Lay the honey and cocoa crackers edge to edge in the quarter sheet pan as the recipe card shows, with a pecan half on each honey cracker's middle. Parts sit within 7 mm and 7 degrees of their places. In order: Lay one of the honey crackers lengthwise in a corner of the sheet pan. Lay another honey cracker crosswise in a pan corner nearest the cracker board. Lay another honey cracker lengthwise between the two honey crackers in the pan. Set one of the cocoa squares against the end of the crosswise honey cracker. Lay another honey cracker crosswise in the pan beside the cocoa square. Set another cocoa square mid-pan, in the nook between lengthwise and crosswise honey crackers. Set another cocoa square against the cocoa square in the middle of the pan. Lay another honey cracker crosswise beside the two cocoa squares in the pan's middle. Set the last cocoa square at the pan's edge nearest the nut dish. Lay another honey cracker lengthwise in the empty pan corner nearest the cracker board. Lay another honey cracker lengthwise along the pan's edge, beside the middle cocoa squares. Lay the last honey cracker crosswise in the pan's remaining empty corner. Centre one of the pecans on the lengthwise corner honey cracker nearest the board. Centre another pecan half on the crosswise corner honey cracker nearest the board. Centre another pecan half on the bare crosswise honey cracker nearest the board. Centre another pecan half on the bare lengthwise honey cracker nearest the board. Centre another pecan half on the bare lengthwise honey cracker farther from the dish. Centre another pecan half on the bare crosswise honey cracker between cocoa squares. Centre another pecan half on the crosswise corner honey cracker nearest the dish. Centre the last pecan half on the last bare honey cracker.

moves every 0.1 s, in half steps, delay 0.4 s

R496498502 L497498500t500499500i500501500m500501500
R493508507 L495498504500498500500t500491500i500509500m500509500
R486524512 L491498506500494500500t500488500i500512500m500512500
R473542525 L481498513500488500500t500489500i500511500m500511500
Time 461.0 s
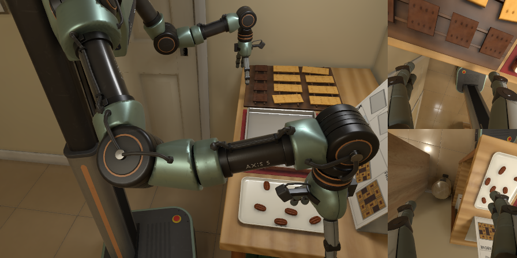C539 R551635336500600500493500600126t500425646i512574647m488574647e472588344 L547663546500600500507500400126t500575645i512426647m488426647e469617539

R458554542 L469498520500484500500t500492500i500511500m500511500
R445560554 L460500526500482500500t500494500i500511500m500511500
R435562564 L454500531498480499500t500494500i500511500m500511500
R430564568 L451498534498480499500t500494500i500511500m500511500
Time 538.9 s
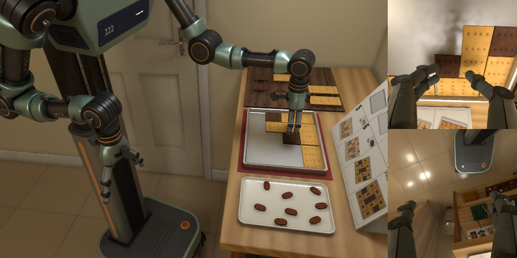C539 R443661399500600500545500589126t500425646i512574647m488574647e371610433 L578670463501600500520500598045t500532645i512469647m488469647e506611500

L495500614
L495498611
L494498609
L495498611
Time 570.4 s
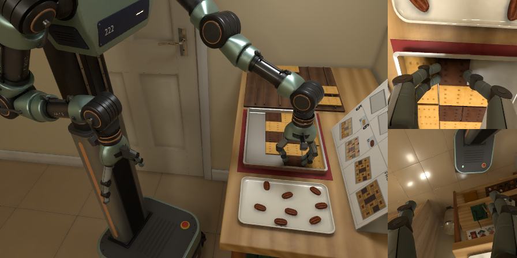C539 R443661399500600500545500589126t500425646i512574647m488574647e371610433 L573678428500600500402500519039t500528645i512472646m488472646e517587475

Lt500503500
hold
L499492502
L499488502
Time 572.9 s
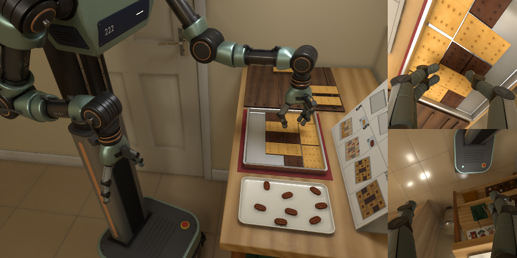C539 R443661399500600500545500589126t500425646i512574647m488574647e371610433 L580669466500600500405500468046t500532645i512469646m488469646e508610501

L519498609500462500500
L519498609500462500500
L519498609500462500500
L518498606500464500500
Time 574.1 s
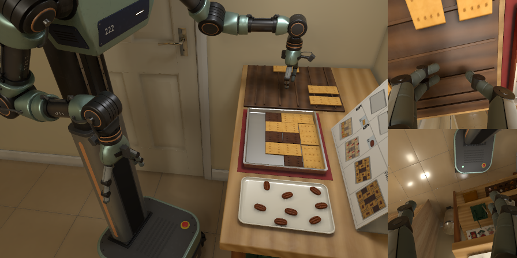C539 R443661400500600500545500589126t500425646i512574647m488574647e372610433 L592669534499600499460499408046t500532645i512469646m488469646e515603548

L501498516501488498500
hold
hold
hold
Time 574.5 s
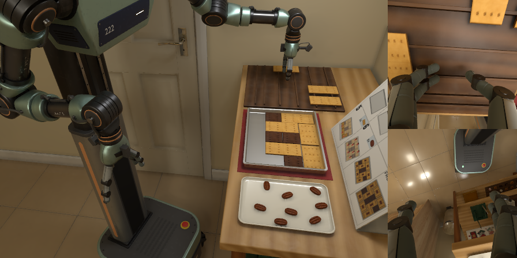C539 R443661400500600500545500589126t500425646i512574647m488574647e372610433 L596670552499600499484499401046t500532645i512469646m488469646e517597554

hold
hold
L495496497
hold
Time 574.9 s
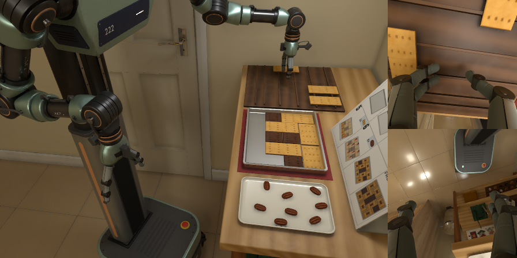C539 R443661400500600500545500589126t500425646i512574647m488574647e372610433 L596670554500600500489500401046t500532645i512469646m488469646e518597554

hold
L498498499
hold
B501500499
B509502495
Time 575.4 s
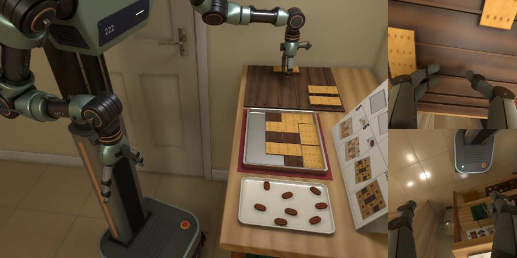C539 R443661400500600500545500589126t500425646i512574647m488574647e372610433 L596670554500600500489500401046t500532645i512469646m488469646e518597554

B524504489
B540506482
B548507478
B546507478
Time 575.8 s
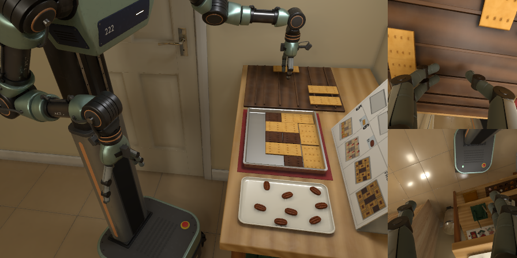C539 R443661400500600500545500589126t500425646i512574647m488574647e372610433 L596670553500600500489500401046t500532645i512469646m488469646e518597554

B537506482
B520503490
hold
hold
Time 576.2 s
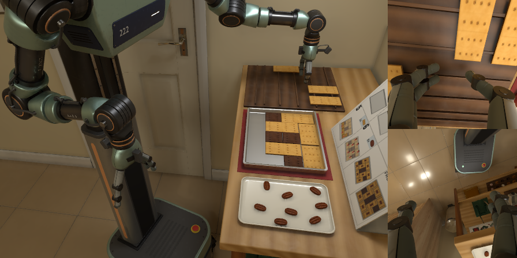C539 R455661394500600500550500587126t500425646i512574647m488574647e383610431 L616670539500600500484500401046t500532645i512469646m488469646e535597545

hold
hold
hold
hold
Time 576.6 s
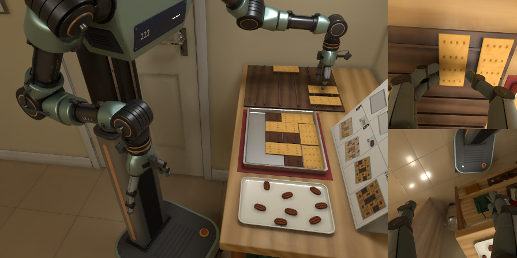C539 R461661390500600500552500586126t500425646i512574647m488574647e390609430 L626670532500600500481500402046t500532645i512469646m488469646e546597539

hold
hold
hold
hold
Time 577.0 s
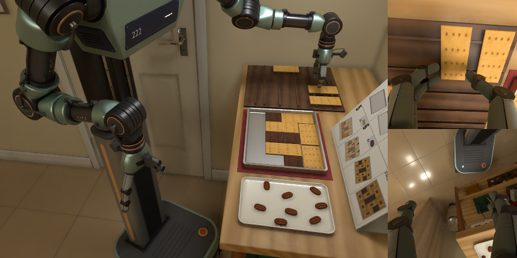C539 R459661391500600500552500586126t500425646i512574647m488574647e391610430 L624670532500600500481500402046t500532645i512469646m488469646e546597539

L513506495
L530514489
R502500497 L523518489500502500500
L506518495
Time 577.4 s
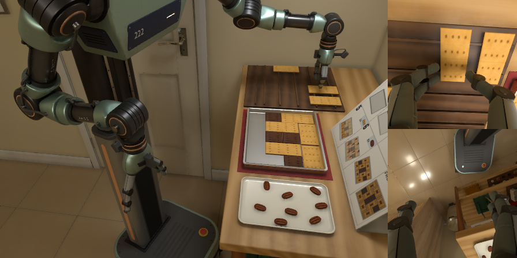C539 R459661391500600500552500586126t500425646i512574647m488574647e391610430 L624670532500600500481500402046t500532645i512469646m488469646e546597539

L497516500
L494512501
L494508501
hold
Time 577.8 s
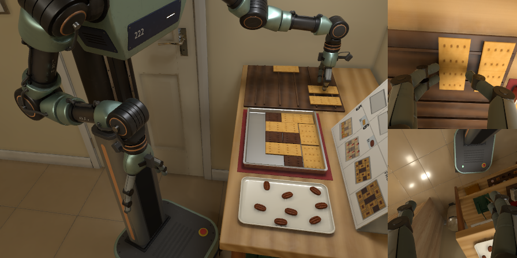C539 R460661390500600500552500586126t500425646i512574647m488574647e391610430 L629673531500600500481499402046t500532645i512469646m488469646e551595533

hold
Lt500496500i500504500m500504500
Lt500492500i500507500m500507500
Lt500496500i500503500m500503500
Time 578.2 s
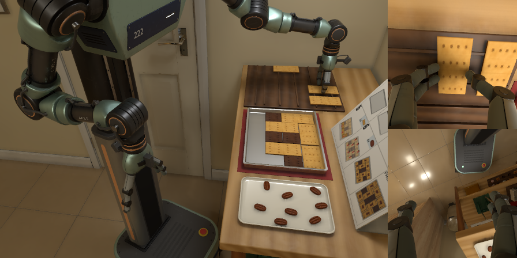C539 R459661391500600500552500586126t500425646i512574647m488574647e391610430 L628676531500600499481500402046t500532645i512469646m488469646e552595531

Lt500495499i500504499m500504499
hold
hold
hold
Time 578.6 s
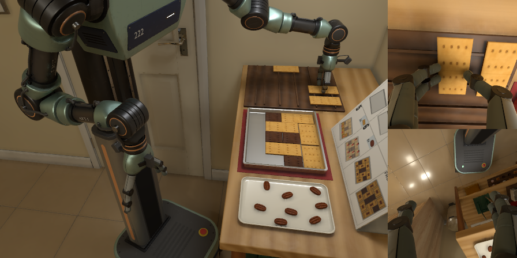C539 R460661391500600500552500586126t500425646i512574647m488574647e391610430 L628676531500600500481500402039t500528646i512472647m488472647e552595531

L497490500
L496480499
L492472497501508498500
L483468490501516498500
L466470479500526500500
L452474471500534500500
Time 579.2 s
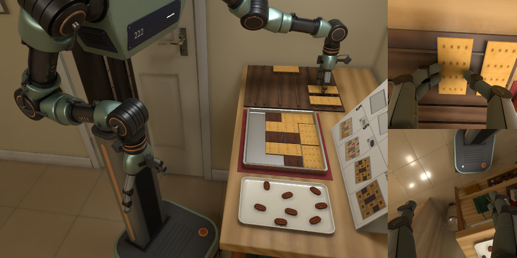C539 R460661391500600500552500586126t500425646i512574647m488574647e391610430 L628675531500600500481500402039t500528646i512472646m488472646e551595531

L438484463500538500500
L430494458499540502500
L429498455499540502500
L429498455500538500500
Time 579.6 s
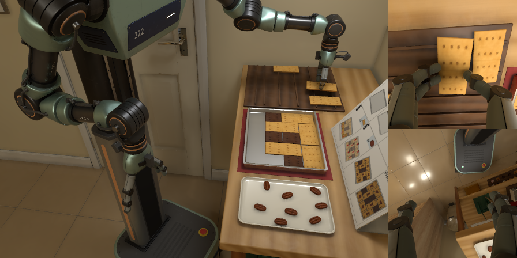C539 R460661391500600500552500586126t500425646i512574647m488574647e391610430 L624669528501600500467500406039t500528646i512472646m488472646e546598537

L430498458500538500500
L430498458499538502500
L428498456499540502500
L426498455499538502500
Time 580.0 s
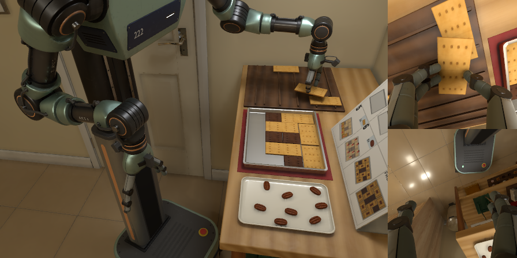C539 R460661391500600500552500586126t500425646i512574647m488574647e391610430 L610668519501600500441501419039t500528646i512472646m488472646e536603545

L430498458500538500500
L429498455500540500500
L429498455499538502500
L429498455499538502500
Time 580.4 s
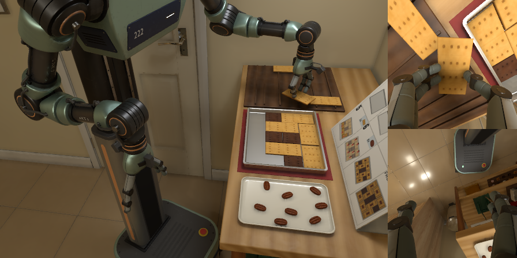C539 R460661391500600500552500586126t500425646i512574647m488574647e391610430 L595668510501600500421500439039t500528646i512472646m488472646e526606549

L428500456500538500500
L430500458500538500500
L428504456500540500500
L430506458500540500500
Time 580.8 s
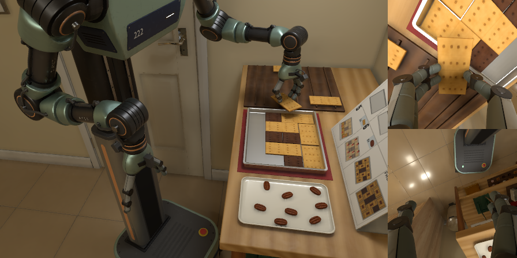C539 R460661391500600500552500586126t500425646i512574647m488574647e391610430 L580668501500600500407500463039t500528646i512472646m488472646e517610548

L436508459500538503500
L445508466500536503500
L461506475500530500500
L476504485500522500500
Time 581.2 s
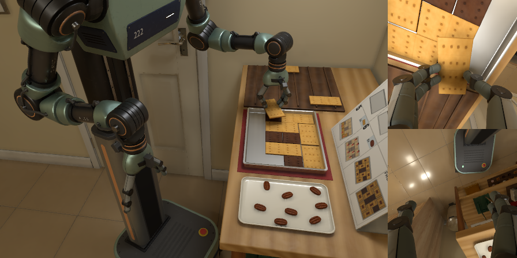C539 R460661391500600500552500586126t500425646i512574647m488574647e391610430 L566669492501600500400501492039t500528646i512472646m488472646e505617542

L489502495500512500500
hold
hold
hold
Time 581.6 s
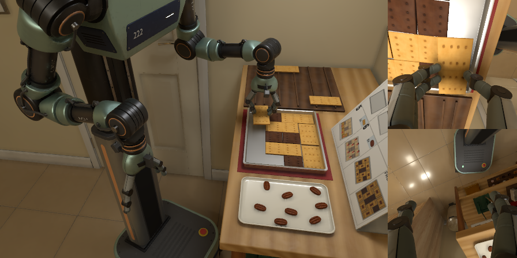C539 R459661390500600500552500586126t500425646i512574647m488574647e391610430 L556671485500600500401500515039t500528646i512472646m488472646e493621533

hold
L501498498
L503500500
hold
hold
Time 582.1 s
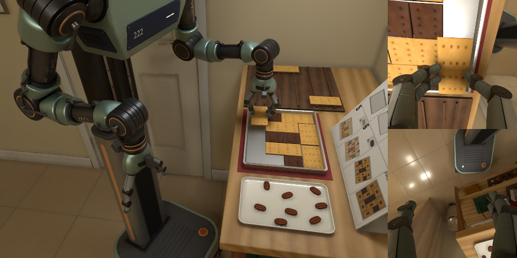C539 R460661391500600500552500586126t500425646i512574647m488574647e391610430 L555671485500600500402500519039t500528646i512472646m488472646e491621531

hold
L500506503500502500500
L503516507
L501520506
L500520503
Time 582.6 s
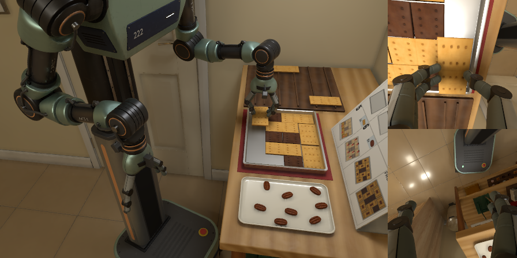C539 R459661391500600500552500586126t500425646i512574647m488574647e391610430 L555671485500600500402500519039t500528646i512472646m488472646e491622531

L499516502
L499512502
L499506502
L500504500
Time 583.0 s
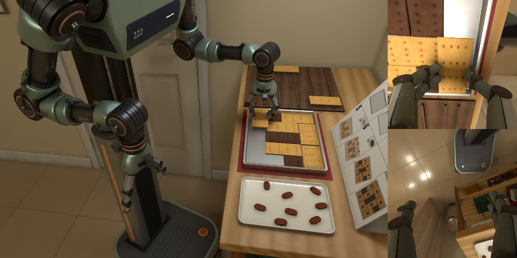C539 R459661391500600500552500586126t500425646i512574647m488574647e391610430 L556674486500600500402500520039t500528646i512472646m488472646e492621532

L500502500t500497499i500502500m500502500
Lt500501500i500499500m500499500
Lt500503500i500497500m500497500
Lt500504500
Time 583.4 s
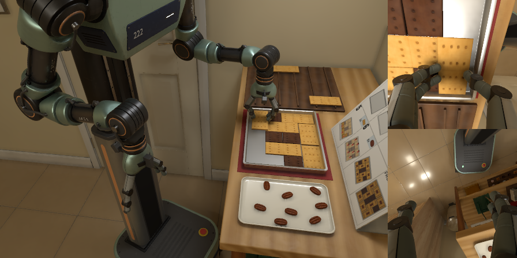C539 R459661390500600500552500586126t500425646i512574647m488574647e391610430 L556677486500600500402500520039t500528646i512472646m488472646e491621532

hold
hold
L504496498501500508500
L506494495503500517500
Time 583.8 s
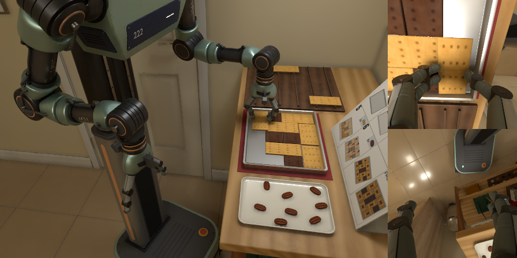C539 R459661390500600500552500586126t500425646i512574647m488574647e391610430 L556677486500600500402500520042t500530646i512471646m488471646e491621532

L510496493504500525500
L507498493507500532500
L500498497506500526500
L490496500502500514500
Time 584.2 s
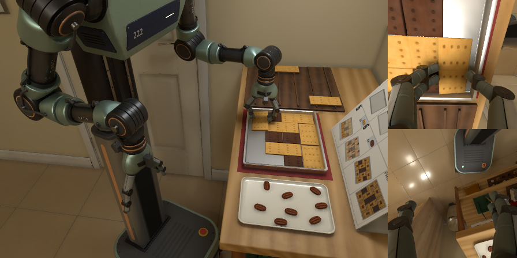C539 R459661391500600500552500586126t500425646i512574647m488574647e391610430 L556677486496600500402496520046t500532645i512469646m488469646e492622531

L483496503501500506500
L482498504
L485498504
L492498501
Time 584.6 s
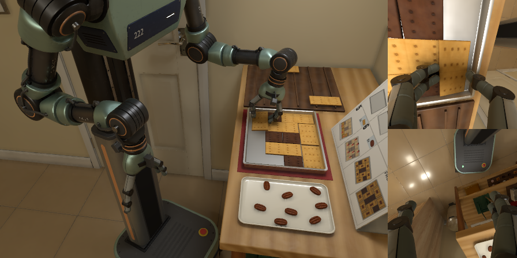C539 R460661390500600500552500586126t500425646i512574647m488574647e391610430 L557677485478597504405477519046t500532645i512469646m488470646e503622526

L497494500
L500490500
L499490502
hold
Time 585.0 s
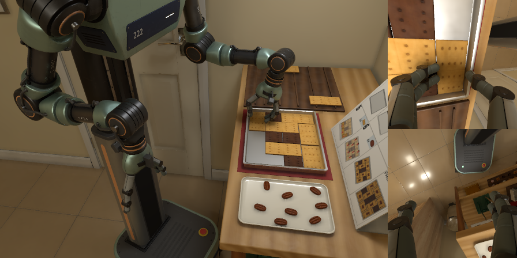C539 R459661391500600500552500586126t500425646i512574647m488574647e391610430 L554676486476597504405476519046t500532645i512469646m488470646e502622526

L497498500
hold
L498498499
L498492499500500497500
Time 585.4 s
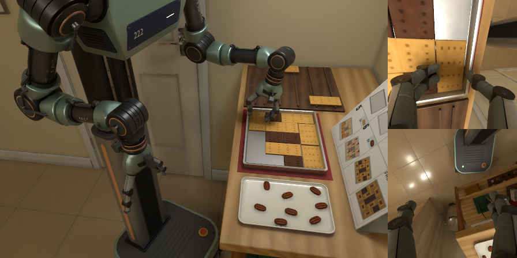C539 R460661390500600500552500586126t500425646i512574647m488574647e391610430 L554675486476597504405476519046t500532645i512469646m488470646e502622527

L499484502499502492500
L502478511498508489500
L508474520498516486500
L516476536496524485500
L526482553494532484500
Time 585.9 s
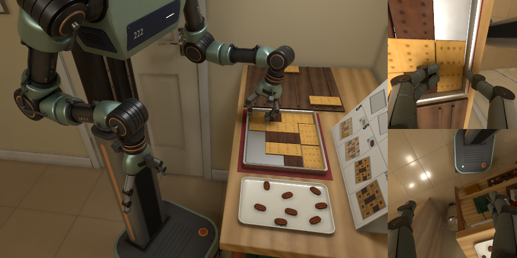C539 R460661390500600500552500586126t500425646i512574647m488574647e391610430 L554674485478597504404477519046t500532645i512469646m488470646e501622527

L536490570492536484500
L542496579493536485500
L543498582494534488500
L543498582494534491500
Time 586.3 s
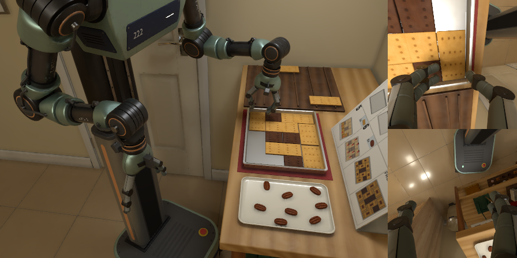C539 R459661390500600500552500586126t500425646i512574647m488574647e391610430 L557669491488599504406488532046t500532645i512469646m488470646e500620534

L544498580496536495500
L544498580498536499500
L544498580500534500500
L545498581500536500500
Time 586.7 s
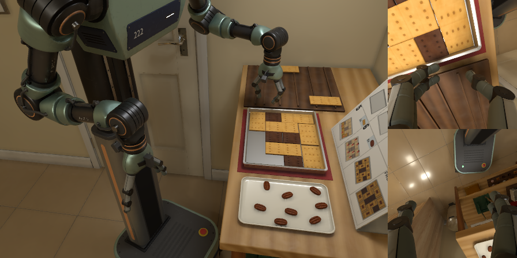C539 R460661391500600500552500586126t500425646i512574647m488574647e391610430 L566669507499600501417499556046t500532645i512469646m488469646e507607558

L544498580500536500500
L542498579500534500500
L542498579501534498500
L542498579501536498500
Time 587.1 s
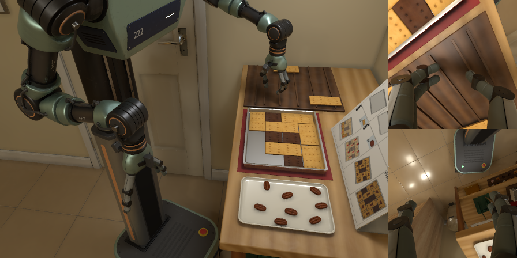C539 R460661391500600500552500586126t500425646i512574647m488574647e391610430 L575669524500600500434500575046t500532645i512469646m488469646e518586573

L545498581500538500500
L542498579500536500500
L542498579501536498500
L544498580503536500500
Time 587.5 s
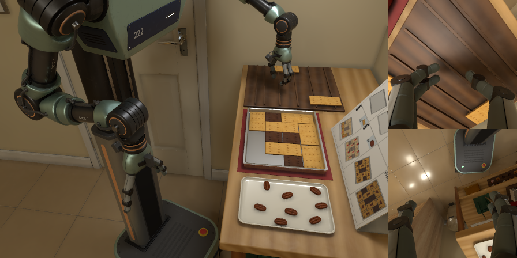C539 R460661391500600500552500586126t500425646i512574647m488574647e391610430 L585669542500600500456500590046t500532645i512469646m488470646e526572578

L542500579503536500500
L543502577501536498500
L538502571501536498500
L532502559500536500500
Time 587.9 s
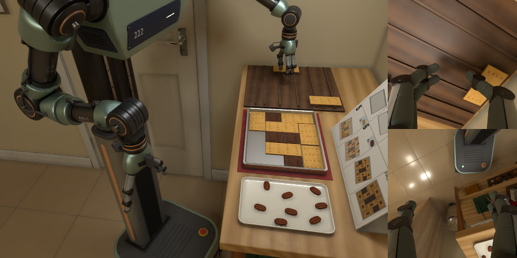C539 R460661391500600500552500586126t500425646i512574647m488574647e391610430 L595669559500600499481500598046t500532645i512469646m488470646e528570577

L522500542502530501500
L513500526503522500500
L505498511
L500496503501504498500
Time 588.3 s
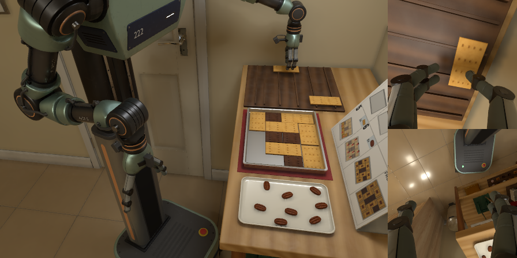C539 R460661391500600500552500586126t500425646i512574647m488574647e391610430 L603669575500600499506501600046t500532645i512469646m488470646e530578573

hold
hold
hold
L498498499
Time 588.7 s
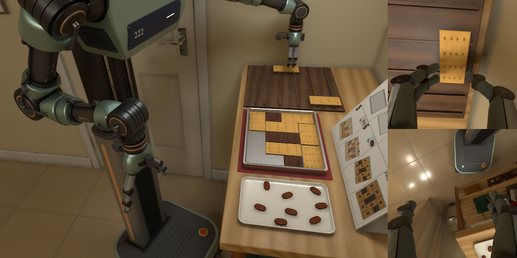C539 R460661391500600500552500586126t500425646i512574647m488574647e391610430 L606670580499600500519500598046t500532645i512469646m488470646e533582568

L490502500
L474510501
L470516504
L480518501
L494518498
L498518499
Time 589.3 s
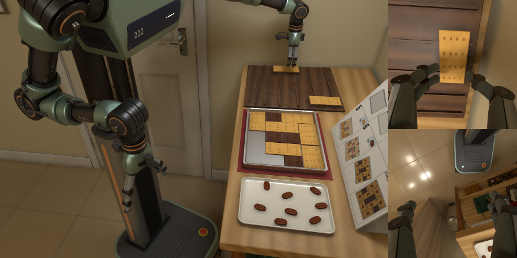C539 R460661391500600500552500586126t500425646i512574647m488574647e391610430 L606670580500600500519500598046t500532645i512469646m488470646e533581569

L500514497
L498506499
hold
hold
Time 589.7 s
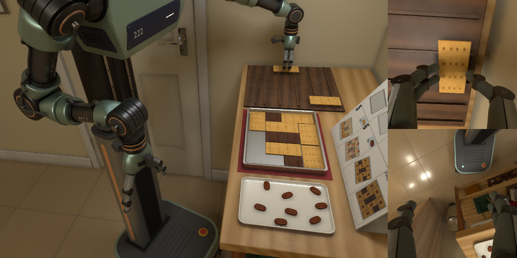C539 R459661391500600500552500586126t500425646i512574647m488574647e391610430 L602674580500600500519500598046t500532645i512469646m488470646e531582570

Lt500492500i500508500m500508500
Lt500498500i500501500m500501500
Lt500495499i500504499m500504499
Lt500494499i500505499m500505499
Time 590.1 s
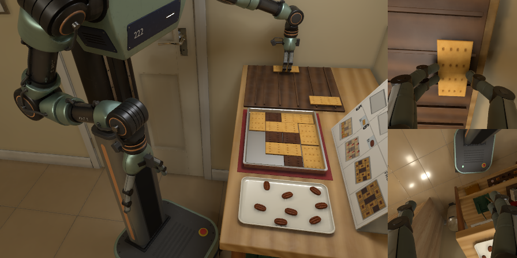C539 R460661391500600500552500586126t500425646i512574647m488574647e391610430 L602676580500600500519500598046t500533645i512469646m488469646e531584568

hold
hold
L497492500
L498482499500498500500
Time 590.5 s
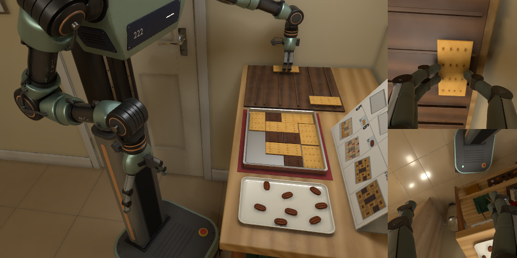C539 R460661391500600500552500586126t500425646i512574647m488574647e391610430 L602676580500600500519500598039t500528645i512472646m488472646e531584568

L499472492500492500500
L494468481500484500500
L488468465500474500500
L485474448500464500500
L482486436500460500500
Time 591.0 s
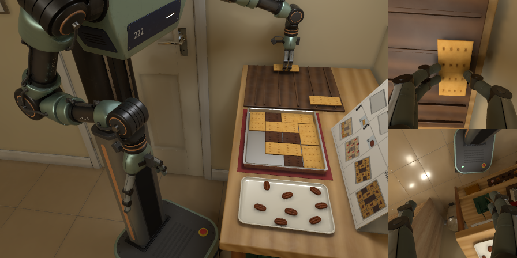C539 R460661391500600500552500586126t500425646i512574647m488574647e391610430 L602674580500600500518500598039t500529646i512472646m488472646e531582569

L479494429500460500500
L479496426498462499500
L479498426498460499500
L476498427500460500500
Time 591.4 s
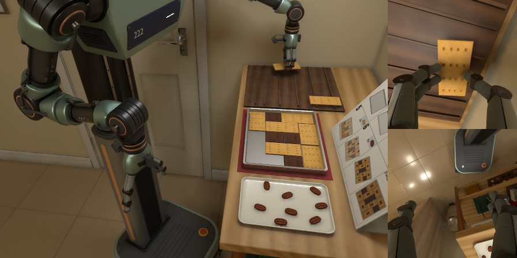C539 R460661391500600500552500586126t500425646i512574647m488574647e391610430 L600669572500600500497500600039t500529646i512472646m488472646e529575574

L476498427499460502500
L478496428499460502500
L476496429500460500500
L473498427500460500500
